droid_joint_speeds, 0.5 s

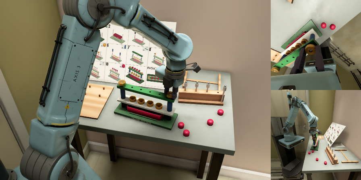R joints -19 28 -26 107 1 56 151, 535 3 148, 0 0 -100, -1 -100 0, 27. Torso joints 524. Base. Camera -27 -457 736, 50 60 -62, 75 -66 -3

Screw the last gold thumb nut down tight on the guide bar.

[0.00, 0.00, 0.00, 0.00, 0.00, 0.00, 0.00, 0.42, 0.000, 0.000, 0.000, 0.000]
